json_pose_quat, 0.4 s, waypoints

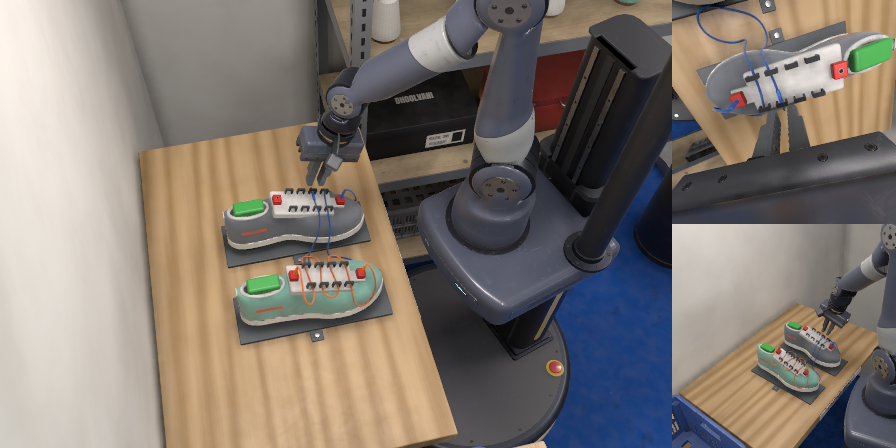R 327 -207 139, 28 -8 -96, 92 -26 29, 12. Base. Camera 706 562 1239, -27 -49 -83, -88 48 0
{"arm": {"position": [0.327, -0.207, 0.139], "rotation": [0.119, 0.790, 0.594, 0.090], "gripper": 0.012}, "base": [0.000, 0.000, 0.000]}

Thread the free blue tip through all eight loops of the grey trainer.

{"arm": {"position": [0.332, -0.216, 0.115], "rotation": [0.119, 0.790, 0.594, 0.089]}}
